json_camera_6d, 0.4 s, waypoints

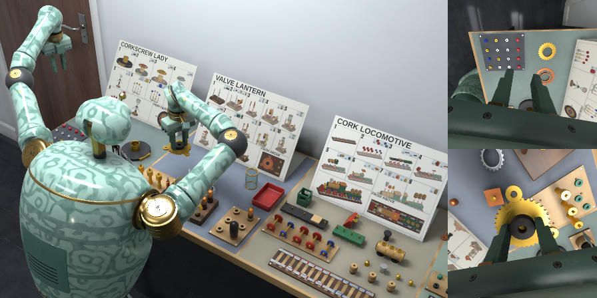R -159 -17 1893, -1 79 62, -80 36 -48, 38. L -642 -318 2074, -3 80 60, 75 -38 54, 28. Base. Camera 1299, 2 -80 -60
{"right": {"position": [-0.159, -0.017, 1.893], "rotation": [0.594, 0.502, -0.628, -0.804, 0.357, -0.475], "gripper": 0.038}, "left": {"position": [-0.642, -0.318, 2.074], "rotation": [-0.664, -0.463, 0.587, 0.747, -0.380, 0.545], "gripper": 0.028}, "base": [0.000, 0.000, 0.000]}

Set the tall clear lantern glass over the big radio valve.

{"right": {"position": [-0.145, 0.029, 1.795], "rotation": [0.527, 0.521, -0.672, -0.850, 0.308, -0.428], "gripper": 0.028}, "left": {"position": [-0.642, -0.318, 2.074], "rotation": [-0.664, -0.465, 0.586, 0.747, -0.381, 0.545], "gripper": 0.028}, "base": [0.000, 0.000, 0.000]}
